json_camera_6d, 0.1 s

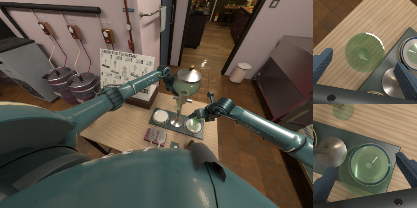R 249 68 614, -8 27 96, 98 -14 12, 98. L 148 -71 701, 52 49 70, 18 74 -65, 102. Base. Head 20 49. Camera 642, 0 -66 -75
{"right": {"position": [0.249, 0.068, 0.614], "rotation": [-0.166, -0.953, 0.251, 0.982, -0.139, 0.125], "gripper": 0.098}, "left": {"position": [0.148, -0.071, 0.701], "rotation": [0.833, -0.467, -0.298, 0.182, 0.739, -0.649], "gripper": 0.102}, "base": [0.000, 0.000, 0.000], "head": [0.356, 0.850]}

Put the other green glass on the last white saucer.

{"right": {"position": [0.250, 0.064, 0.601], "rotation": [-0.166, -0.954, 0.251, 0.983, -0.138, 0.124], "gripper": 0.098}, "left": {"position": [0.157, -0.062, 0.713], "rotation": [0.833, -0.466, -0.298, 0.181, 0.739, -0.649], "gripper": 0.102}, "base": [0.000, 0.000, 0.000], "head": [0.356, 0.850]}
